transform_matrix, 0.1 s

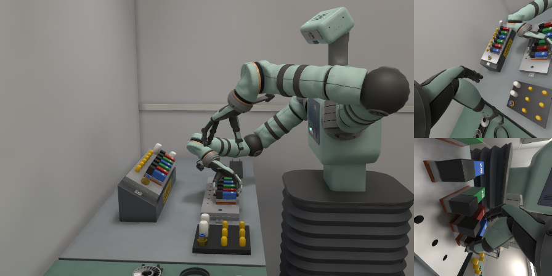R 368 28 62, -2 67 -74, -100 -3 0, 61, tips 14 2 105, 18 76 106, 3 76 105. L 371 297 298, 0 0 -100, -88 48 0, 81, tips 13 10 103, 18 -89 104, 3 -90 105. Base. Camera 344 1320 549, 7 -97 -22, -100 -7 0
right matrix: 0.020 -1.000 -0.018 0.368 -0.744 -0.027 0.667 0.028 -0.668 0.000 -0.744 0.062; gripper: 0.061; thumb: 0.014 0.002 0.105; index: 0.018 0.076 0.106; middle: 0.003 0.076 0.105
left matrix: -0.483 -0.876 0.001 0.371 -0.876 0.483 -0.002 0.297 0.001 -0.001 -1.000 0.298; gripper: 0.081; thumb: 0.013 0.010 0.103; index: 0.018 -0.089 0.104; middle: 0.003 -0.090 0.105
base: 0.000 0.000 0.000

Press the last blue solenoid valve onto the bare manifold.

right matrix: 0.020 -1.000 -0.018 0.368 -0.744 -0.027 0.668 0.028 -0.668 0.000 -0.744 0.060; gripper: 0.046; thumb: 0.014 0.036 0.100; index: 0.017 0.054 0.104; middle: 0.004 0.064 0.104
left matrix: -0.483 -0.876 0.000 0.371 -0.876 0.483 -0.001 0.297 0.000 -0.001 -1.000 0.298
